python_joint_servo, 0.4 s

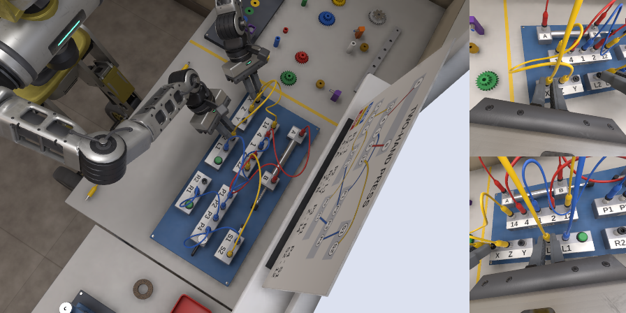R joints 93 -2 -111 91 50 -73 103, 491 84 78, 65 5 -76, 7 -100 0, 11. L joints 91 65 -111 118 47 -42 53, 493 224 79, 61 -22 -76, -35 -94 -1, 11. Torso joints 339. Base. Camera 649 -335 1163, -10 32 -94, 86 50 8
right.servo_j([1.618, -0.030, -1.940, 1.593, 0.869, -1.267, 1.797])
right.gripper.move(0.011)
left.servo_j([1.592, 1.126, -1.939, 2.064, 0.828, -0.741, 0.929])
left.gripper.move(0.011)
torso.move(0.339)
base.move(0.000, 0.000, 0.000)

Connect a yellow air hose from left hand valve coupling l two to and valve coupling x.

right.servo_j([1.610, -0.030, -1.943, 1.588, 0.874, -1.262, 1.791])
right.gripper.move(0.000)
left.servo_j([1.575, 1.114, -1.950, 2.043, 0.838, -0.735, 0.917])
left.gripper.move(0.000)
torso.move(0.338)
